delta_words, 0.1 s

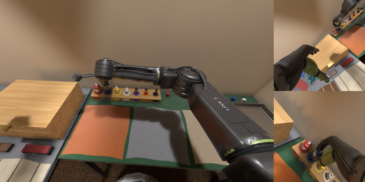R -170 404 455, -4 99 15, -30 -15 94, 22, tips 15 27 124, 24 63 125, 6 65 125, -10 43 56, -22 42 51. L -485 182 151, 0 100 -1, -21 -1 -98, 96, tips 15 12 123, 21 -106 124, 4 -106 125, -13 -107 122, -28 -104 102. Base. Head -8 45. Camera 494, 0 71 71, 100 0 0

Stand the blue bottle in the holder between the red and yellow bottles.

R down 1 tipnear 1 tipright 1 close 14t501515496i499495499m500491497r500500500l501499501 L right 0 B500500500 E500500
